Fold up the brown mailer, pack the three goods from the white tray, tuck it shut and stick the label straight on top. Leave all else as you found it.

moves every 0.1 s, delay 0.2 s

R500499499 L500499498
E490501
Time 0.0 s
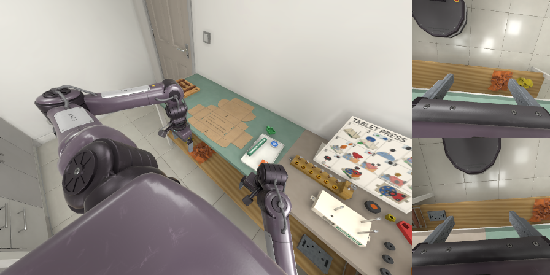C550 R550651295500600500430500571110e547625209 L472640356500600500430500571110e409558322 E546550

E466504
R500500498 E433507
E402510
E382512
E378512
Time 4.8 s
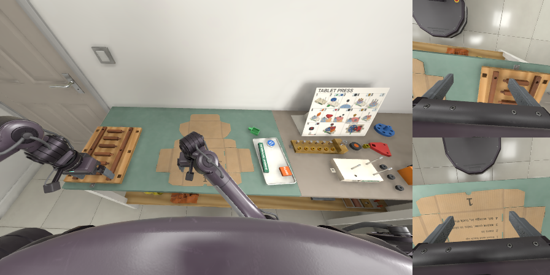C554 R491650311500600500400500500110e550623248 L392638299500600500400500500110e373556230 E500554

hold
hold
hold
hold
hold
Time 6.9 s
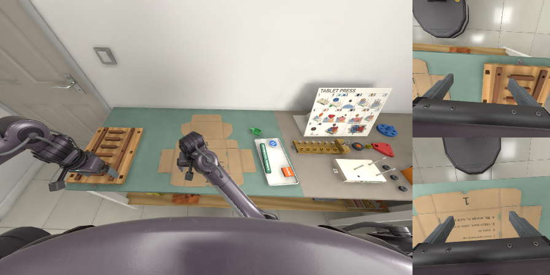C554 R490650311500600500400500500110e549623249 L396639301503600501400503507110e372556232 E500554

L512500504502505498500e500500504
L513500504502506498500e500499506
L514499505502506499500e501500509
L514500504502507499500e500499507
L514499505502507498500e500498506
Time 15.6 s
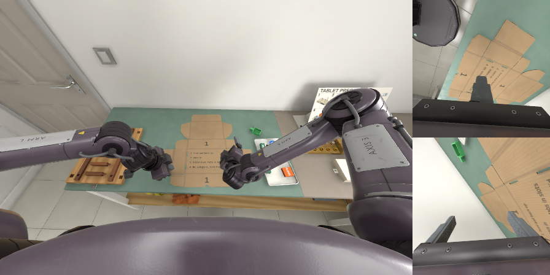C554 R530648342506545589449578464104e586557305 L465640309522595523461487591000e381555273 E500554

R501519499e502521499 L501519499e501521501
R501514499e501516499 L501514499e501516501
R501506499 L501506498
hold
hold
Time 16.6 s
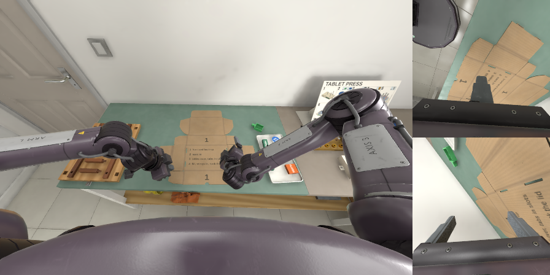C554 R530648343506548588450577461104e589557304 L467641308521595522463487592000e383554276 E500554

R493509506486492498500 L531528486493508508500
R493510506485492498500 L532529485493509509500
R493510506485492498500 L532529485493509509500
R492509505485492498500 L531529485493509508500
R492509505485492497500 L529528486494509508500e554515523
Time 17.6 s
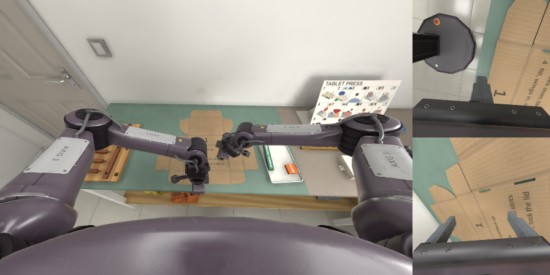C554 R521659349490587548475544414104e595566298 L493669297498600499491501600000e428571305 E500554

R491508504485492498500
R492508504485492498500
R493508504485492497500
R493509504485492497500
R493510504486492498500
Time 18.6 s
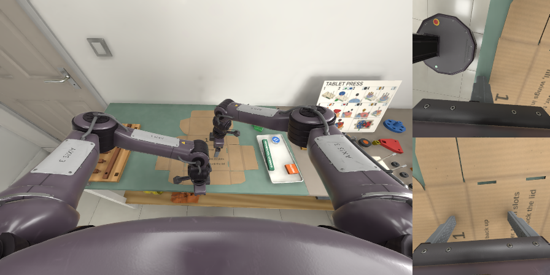C554 R515672353491600500501500400103e568569307 L494672297498600498491501600000e429572305 E500554

R501514499
hold
hold
hold
hold
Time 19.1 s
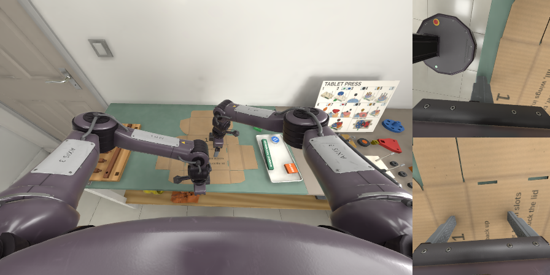C554 R514672355492600500501500400103e566570309 L494672298498600499491501600000e429573306 E500554

hold
hold
L499500502
hold
R501514499 L500500502
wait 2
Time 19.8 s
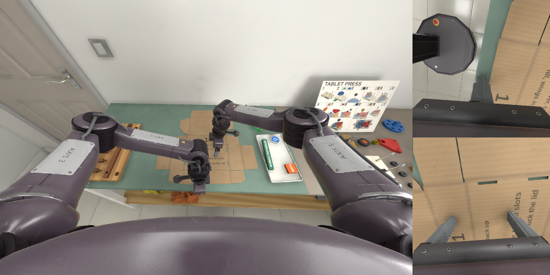C554 R514672355492600500501500400103e566570309 L494672299498600499491501600000e429572307 E500554

hold
L500504502
L500507504
L500505507
L500503511
L500502512501499497500
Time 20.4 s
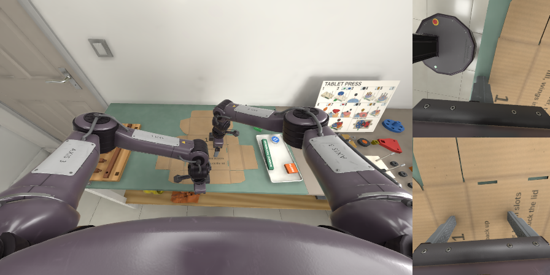C554 R514672356492600500501500400103e566570309 L494673299498600498491502600000e429573307 E500554

L500501509501499493500
L500500506500499488500
L500498507501499484500
L500496507504501483500
L500493508507503485500
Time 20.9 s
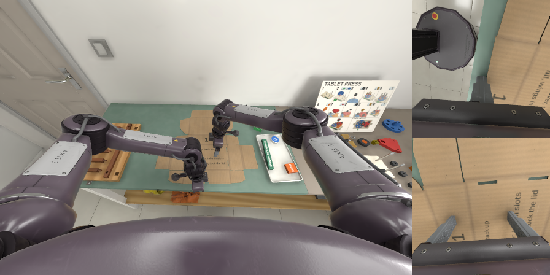C554 R514672356492600500501500400103e566570309 L494673301508600497492504600000e421573305 E500554

L500492509508504491500
L500493509509504498500
L501493509510505501500e499493502
L501492509511505502500e500493503
L501489511514504502500e500494502
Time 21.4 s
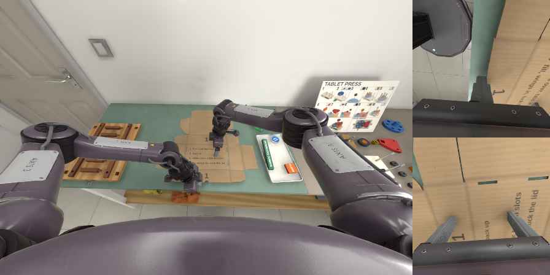C554 R515672356492600500500500400103e566570309 L493670302528596506500494600000e406571298 E500554

L501487513517502502500e500494502
L501485517515500502500e501495502
L502485521511498502500e502495504
L502486526506495500500e501494503
L502489531502494498500e500492502
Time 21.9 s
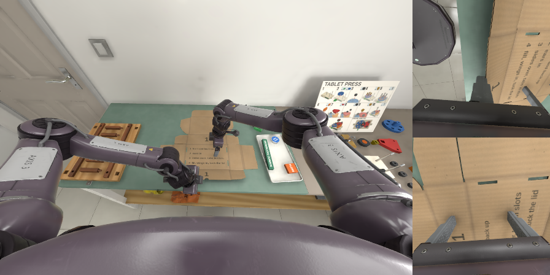C554 R515672356492600500500500400103e566570309 L493664305524593526506472596000e407568299 E500554

L502493533501496499500e500494502
L501494530e501495502
L501497530e502495503
L500502531e502496503
L500508530
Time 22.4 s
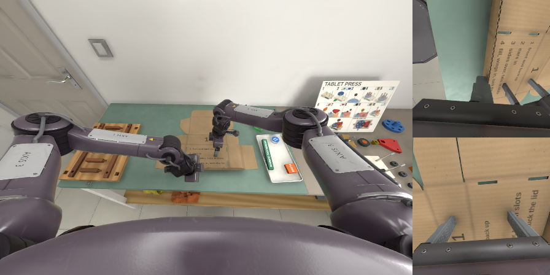C554 R514672356492600500500500400103e566570309 L494659318524593530500469595000e408565300 E500554

L500513528
L500516524
L500517519
L500513515
hold
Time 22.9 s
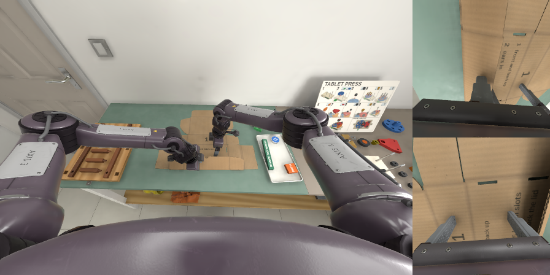C554 R515672356492600500500500400103e566570309 L494664331524593529501470595000e410567301 E500554

L499510512
hold
hold
hold
hold
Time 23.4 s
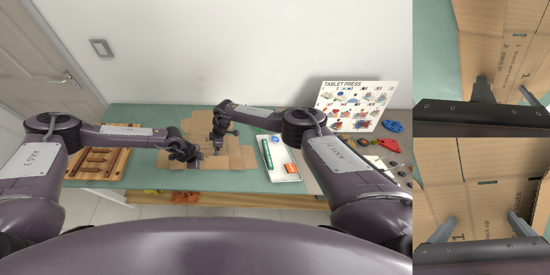C554 R515672357492600500500500400103e566571310 L494665332524593529501470595000e411567302 E500554

hold
L499496503
L499486496501500500500
L499483487
L500486478e492493498
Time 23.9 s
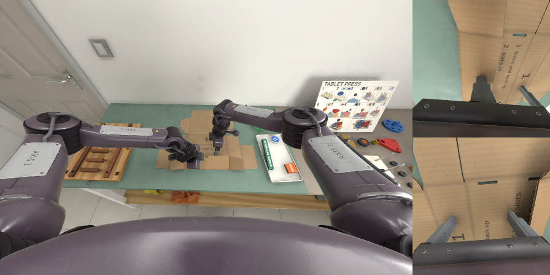C554 R514672356492600500500500400103e566570309 L493664331524593529500470595000e409566301 E500554

L500493472e494497498
L499500471e495502497
L494504476500500502500
L488507482500499504500
L476509488500497508500
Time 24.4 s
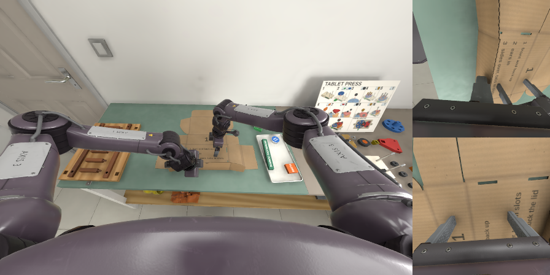C554 R514672356492600500500500400103e566570309 L493659317523592530501469595000e406565299 E500554

L463510491500496512500
L454513494500496513500e494497496
L451515496500496511500e487497491
L455515500500497507500e479496486
L462514503
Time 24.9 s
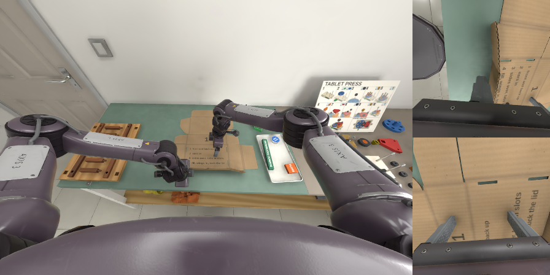C554 R514672356492600500500500400103e566570309 L474665312504595531501469595000e402565296 E500554

L474509509
L486503514499501500500
L494497523497501499500
L499493529495501497500
L505492530493501496500
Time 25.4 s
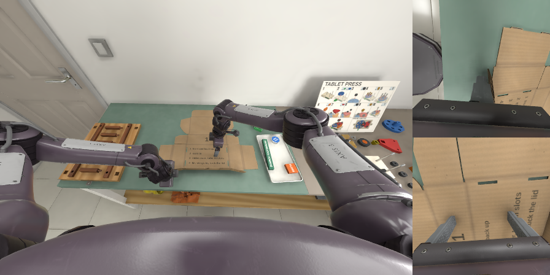C554 R515672356492600500500500400103e567570309 L459670315500595531501469595000e394563290 E500554

L511491530492501496500
L519492525492500496500e518494517
L526494519492500496500
L532495512492500497500
L535497505491500499500
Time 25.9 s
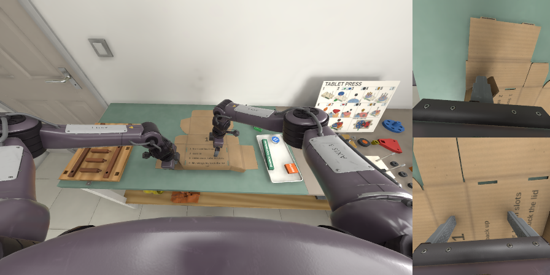C554 R515672356492600500500500400103e567570309 L463666330507598518501482598000e398560294 E500554

L534500496491500500500
L531502488493500500500
L525505481495500500500
L518506479
L509504486
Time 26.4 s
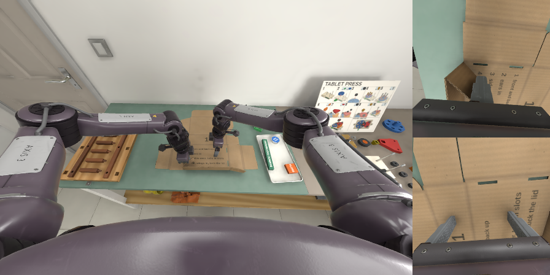C554 R514672355492600500500500400103e566570308 L480665330510599502500498600000e413562303 E500554

hold
hold
hold
hold
hold
L500501500
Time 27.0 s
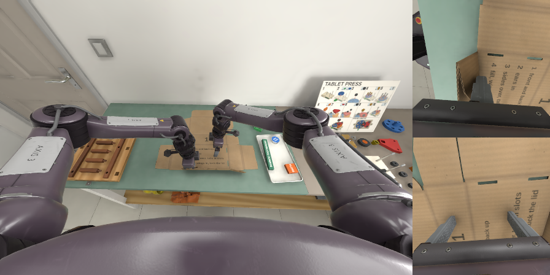C554 R514672356492600500500500400103e566570309 L485666324510600501500499600000e415564304 E500554

hold
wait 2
L494499510501500500500e500495501
L488497519
L481495520501500500500
L476496517501500500516
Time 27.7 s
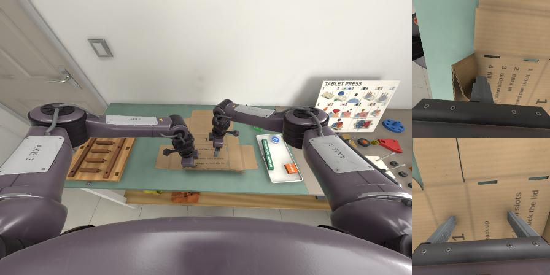C554 R514672356492600500500500400103e566570309 L482666328510600502500498600000e414562304 E500554

L472499511
L471500505
L475501502500501500500
L479502504
L483502513499501502500
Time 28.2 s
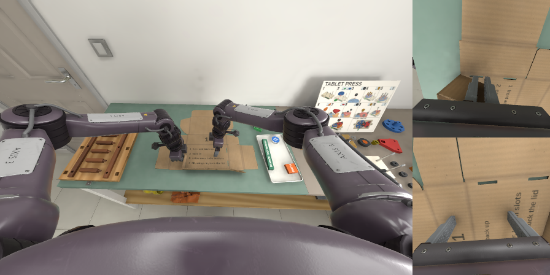C554 R515672356492600500500500400103e567570308 L469665333510599502500498600016e407560300 E500554

L485502524499502504500
L484502535499503505500e519495512
L482502542499504505500e525497515
L480502545499504505500e529499515
L480502544499503505500
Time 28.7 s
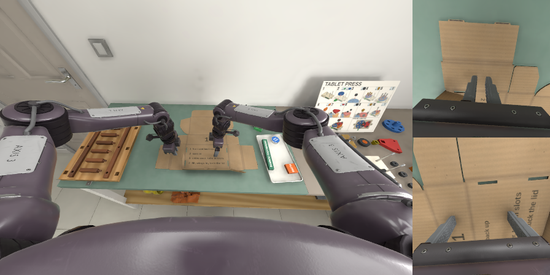C554 R514672356492600500500500400103e566570308 L458666348504600500506500600016e411559303 E500554

L484503536499503505500
L489506527499503504500
L493511520
L496515514
L500514507
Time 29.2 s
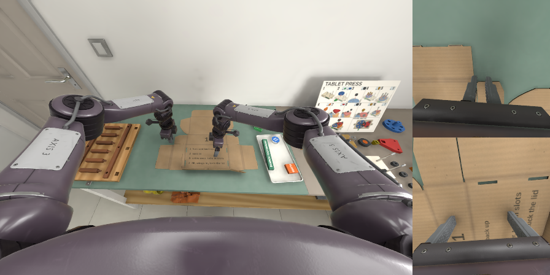C554 R514672355492600500500500400103e567570308 L449669366497600498511502599016e428562308 E500554

L504510502
L507505500
L510503499501500500500
L509503499503500500500
L506502499506501500500
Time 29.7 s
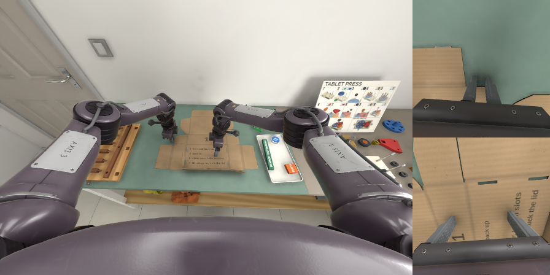C554 R515672356492600500500500400103e567570309 L451673369496600499510501599016e433566309 E500554

L505500499511501499500
L506499499515500498500
L507496499513494497500
L508494498508488494500
L509491498503490488500
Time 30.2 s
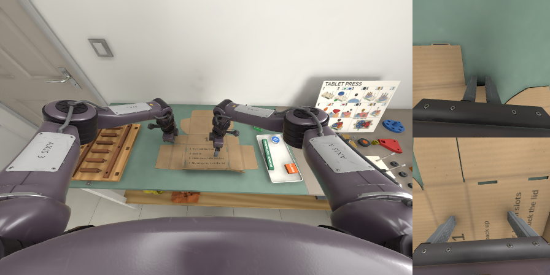C554 R515672356492600500500500400103e567570309 L451672368495598518509483598016e421563306 E500554

L510489499500495483500
L513487499498499482500
L515486499496502483500e489497495
L519485499493503485500
L521485500492502488500
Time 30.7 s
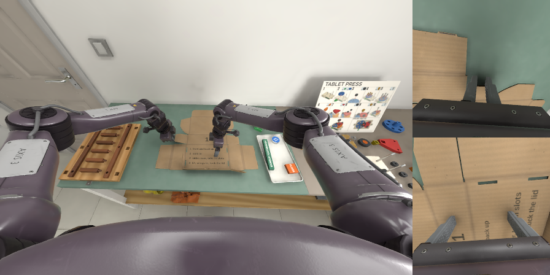C554 R515672356492600500500500400103e567570309 L454667368516597521492481598015e408562300 E500554

L523486500491501492500
L525488500491500497500
L527494501495500500500
L529500501
L530504500
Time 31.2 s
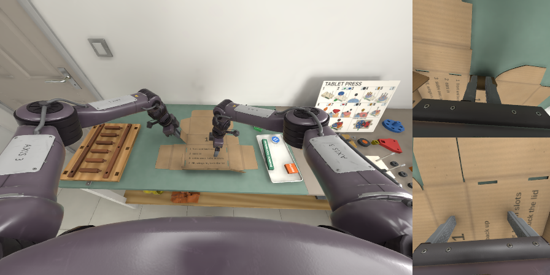C554 R514672355492600500500500400104e567570308 L466660368530595505492497600016e414561304 E500554

L531506501
L529511500
L525517500
L519521500
L513523500
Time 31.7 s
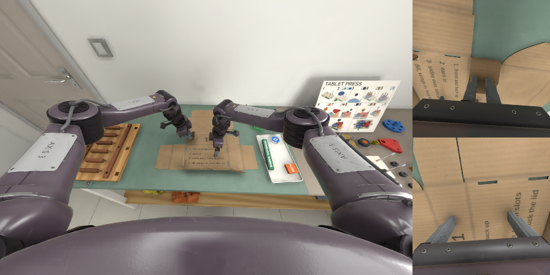C554 R514672355492600500500500400104e567570308 L480663368530595505492497600016e423564307 E500554

L506515500
hold
hold
L496493500
L491482500e487486501
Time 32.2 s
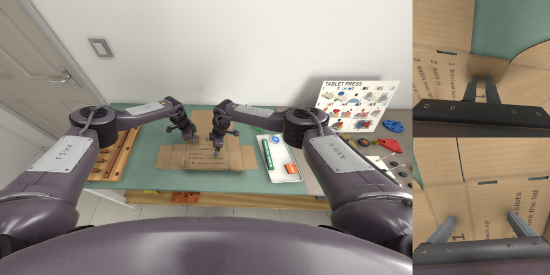C554 R515672356492600500500500400104e566570309 L485670368530595505492497600016e430569308 E500554

L483478501
R502512497 L477480500
R505501496501499500500 L473487500
R509489494503499499460e517490500 L473493500
R515479489504500500460 L479497494499498500500
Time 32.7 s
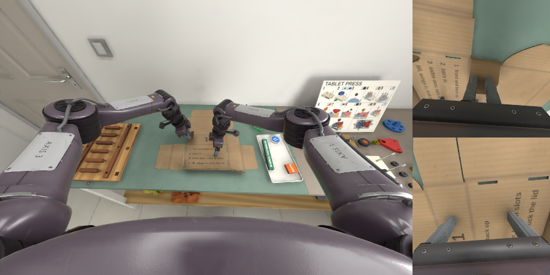C554 R515672354492600500500500400104e568570307 L475661368530595505492497600016e420562305 E500554

R521473483505500500460 L485498488500496501500
R529475475505500499500 L492500479500491502500
R535477472505501499500 L497502473499487502540
R538479470504501499460 L502505472499485502540
R537479470504500498460 L507505476499483503540
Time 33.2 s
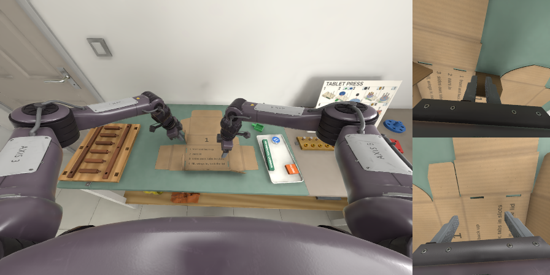C554 R526661345493599508500508400084e585563304 L467661361528596508482497598016e410561300 E500554

R532482471504500498460e535486478 L512505482498482503540
R527485472504500499460 L516505487498482502540
R519491470503500499466 L518504491498482502540e514507507
R511498466503500499500 L518504492498482502540e516505508
R504503461504500498500 L519505493498483502527
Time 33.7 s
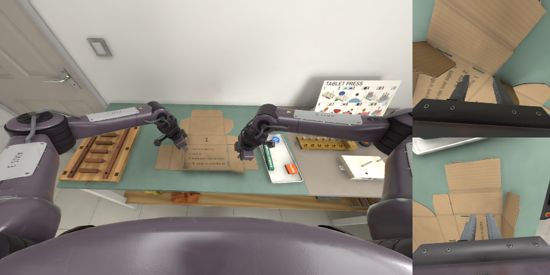C554 R544651330496598517500517401012e608556291 L473663351520597513451499587054e406565297 E500554

R501507456504501498500 L519505493498483501500
R500510462504501499500 L519506493498482501500
R499512473504500499500 L518507493498483502500
R499517484503500499500 L515512494498488502500
R499524493503500499500 L511517495499493501500
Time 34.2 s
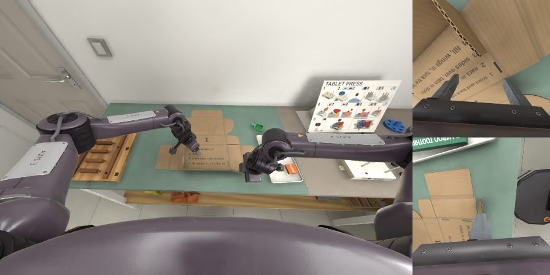C554 R546655309498597525500525403000e616560283 L485667347511598515422500563088e417570302 E500554

R499529501503500499500e496511504 L506516497
R499529507503500499500 L501513498
R499521513 L499512499
R500512518 L499515499
R500502526498500502500
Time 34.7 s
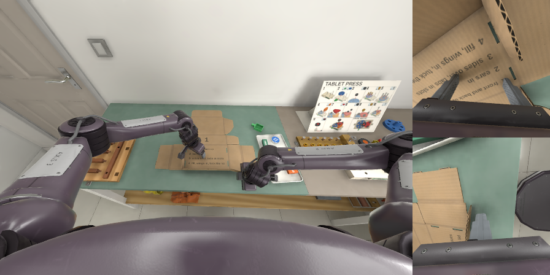C554 R545668310500595530500530405000e613565285 L488672347510598514419500558088e422574303 E500554

R500496531495499503500
R496492532493499504500
R490491530492499504500
R482491525492499504500e483494518
R475493520493500504500
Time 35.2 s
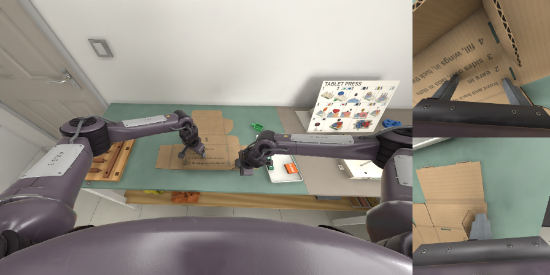C554 R543667326494598521500521402000e609564290 L488672348510599514418500558088e422574304 E500554

R469495512492500503500 L499515499
R466497505491500502500
R467500497491500501500
R469502489492500500500
R475504482495500500500
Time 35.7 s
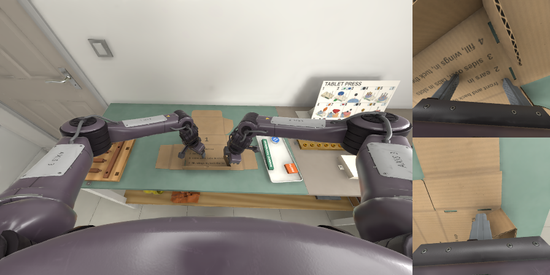C554 R529665332490599506499506400000e598564299 L488672347510599514418500558088e423574304 E500554

R482504479
R491503486
hold
hold
hold
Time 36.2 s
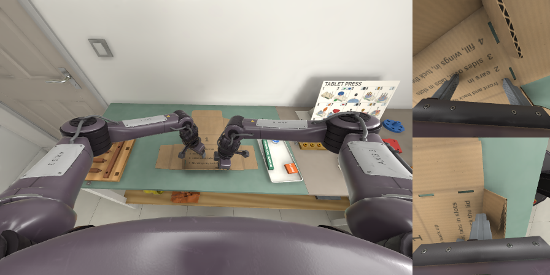C554 R519666324490599501499500400000e590568303 L488672348510599514418500558088e423574304 E500554

hold
hold
R501501502
hold
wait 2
R507498510e502493501
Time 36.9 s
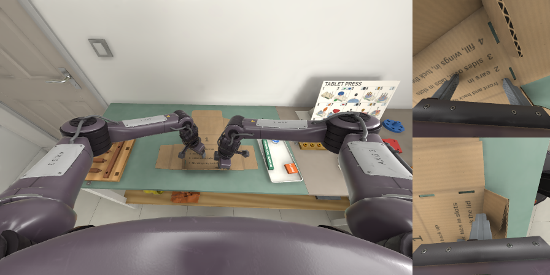C554 R519667324490599500499500400000e590568302 L488672347510599514418500558088e423574304 E500554

R514496519502500500500
R520496521
R525498517500500500516
R528499510
R530500504
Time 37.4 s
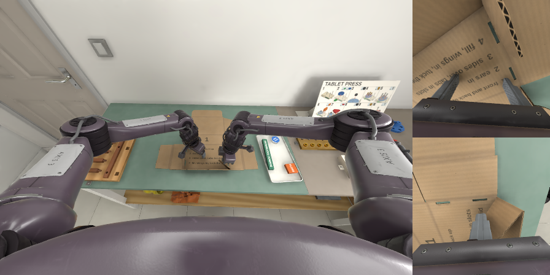C554 R527665332490599502499502400000e594565301 L488672347510599514418500558088e423574304 E500554

R527501502
R521502505500499499500
R517502514500498498500
R516502524499498497500
R517502534499497496500
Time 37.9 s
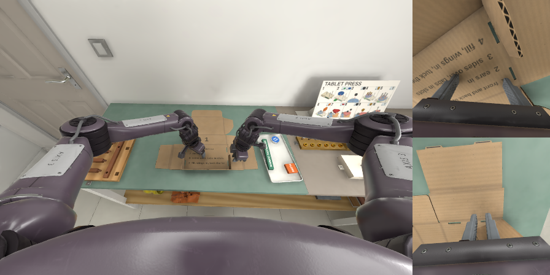C554 R541665336491600502501502400016e601563297 L488672348510599514418500558088e423574304 E500554

R519503542499496495500e475496516
R521503545499496494500e469496518
R520502543499497495500
R517503536499497496500
R513506528499498496500
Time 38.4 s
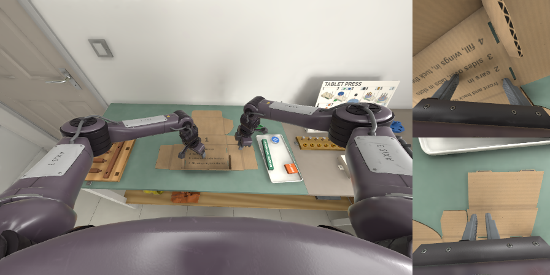C554 R550667355499600499507499400016e591562303 L488672347510599514418500558088e423574304 E500554

R508512520
R504516514500499499500
R501514507
R497510502
R494505500
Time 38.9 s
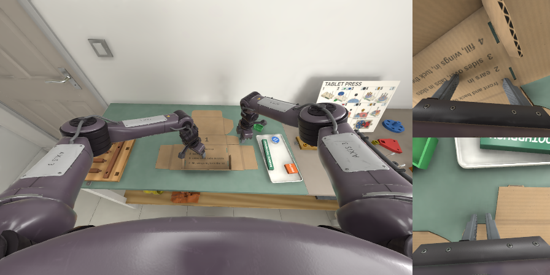C554 R555673367503600497510497401016e574567308 L488672347510599514418500558088e423574304 E500554

R490505500501500500500
R490504500503500500500
R491503499506499501500
R495501499511499501500
R494500499514501502500
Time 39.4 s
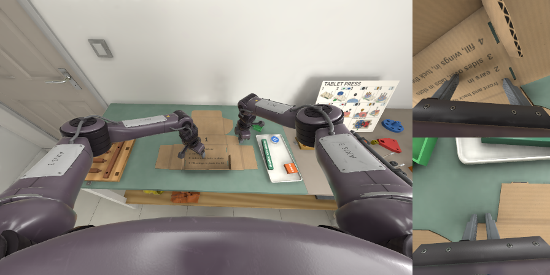C554 R554673368505600503510503401016e576567308 L488672348510599514418500558088e423574304 E500554

R493497499513507504500
R491495498509512507500
R491492499504510512500
R489489499500505516500
R487486500498501518500
